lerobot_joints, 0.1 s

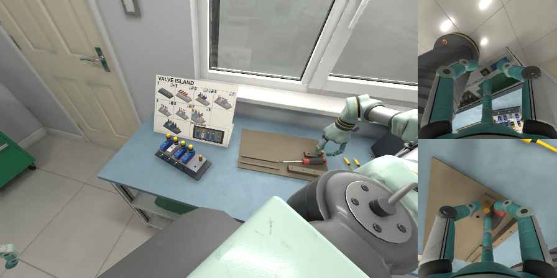R joints 98 108 -119 70 -108 82 -11, 145 -759 829, 0 0 -100, -63 78 0, 29, tips 0 -23 147, 19 11 146, -19 11 146. L joints 86 62 -83 125 -128 116 56, 391 289 960, 0 1 -100, 86 51 0, 41, tips 0 28 146, 25 -14 147, -25 -15 147. Torso joints 363. Base. Head -38 46. Camera 87 -51 1399, 55 -43 -72, -61 -79 0
{"right_j1.pos": 98.2, "right_j2.pos": 107.8, "right_j3.pos": -118.6, "right_j4.pos": 69.7, "right_j5.pos": -108.4, "right_j6.pos": 82.5, "right_j7.pos": -11.1, "right_grip.pos": 21, "right_thumb_x.pos": 0.0, "right_thumb_y.pos": -22.9, "right_thumb_z.pos": 146.6, "right_index_x.pos": 19.5, "right_index_y.pos": 11.3, "right_index_z.pos": 146.5, "right_middle_x.pos": -19.4, "right_middle_y.pos": 11.5, "right_middle_z.pos": 146.3, "left_j1.pos": 85.8, "left_j2.pos": 61.6, "left_j3.pos": -82.6, "left_j4.pos": 125.3, "left_j5.pos": -128.2, "left_j6.pos": 116.0, "left_j7.pos": 55.6, "left_grip.pos": 29, "left_thumb_x.pos": 0.0, "left_thumb_y.pos": 28.2, "left_thumb_z.pos": 146.3, "left_index_x.pos": 25.1, "left_index_y.pos": -14.0, "left_index_z.pos": 146.9, "left_middle_x.pos": -25.2, "left_middle_y.pos": -14.8, "left_middle_z.pos": 147.0, "t1.pos": 363.0, "forward.pos": 0.0, "left.pos": 0.0, "turn_left.pos": 0.0, "pan.pos": -37.7, "tilt.pos": 45.7}

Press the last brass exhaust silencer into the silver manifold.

{"right_j1.pos": 99.6, "right_j2.pos": 107.1, "right_j3.pos": -122.4, "right_j4.pos": 68.5, "right_j5.pos": -106.2, "right_j6.pos": 79.6, "right_j7.pos": -10.8, "right_grip.pos": 21, "right_thumb_x.pos": 0.0, "right_thumb_y.pos": -23.4, "right_thumb_z.pos": 146.6, "right_index_x.pos": 20.2, "right_index_y.pos": 11.9, "right_index_z.pos": 146.5, "right_middle_x.pos": -20.0, "right_middle_y.pos": 12.0, "right_middle_z.pos": 146.3, "left_j1.pos": 85.8, "left_j2.pos": 61.7, "left_j3.pos": -82.6, "left_j4.pos": 125.4, "left_j5.pos": -128.2, "left_j6.pos": 116.0, "left_j7.pos": 55.6, "left_grip.pos": 29, "left_thumb_x.pos": 0.0, "left_thumb_y.pos": 28.1, "left_thumb_z.pos": 146.3, "left_index_x.pos": 25.0, "left_index_y.pos": -13.9, "left_index_z.pos": 146.9, "left_middle_x.pos": -25.7, "left_middle_y.pos": -14.6, "left_middle_z.pos": 146.8, "t1.pos": 363.0, "forward.pos": 0.0, "left.pos": 0.0, "turn_left.pos": 0.0, "pan.pos": -37.7, "tilt.pos": 45.7}
